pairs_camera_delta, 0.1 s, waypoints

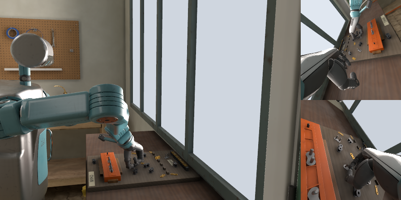R -65 281 1102, 2 99 16, 63 -14 76, 0, tips 18 36 106, 19 53 108, 7 43 74. L -161 163 1341, -1 99 14, -75 -9 65, 15, tips 17 -25 106, 17 -68 108, 6 -43 74. Base. Camera 445, 1 -99 -13

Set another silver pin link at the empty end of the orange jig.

R: position x=+0 y=-2 z=+0 rotation rx=-0.3 ry=+0.3 rz=-0.1 grip=+1 thumb thumb_x=+0 thumb_y=+4 thumb_z=-2 index index_x=+1 index_y=-5 index_z=-2 middle middle_x=+0 middle_y=+0 middle_z=-2 | L: position x=+1 y=-1 z=+0 rotation rx=+0.1 ry=-0.6 rz=-0.3 grip=+1 thumb thumb_x=+0 thumb_y=+0 thumb_z=+0 index index_x=+0 index_y=+0 index_z=+0 middle middle_x=+0 middle_y=+0 middle_z=+1 | base forward=+0 left=+0 turn_left=+0.0
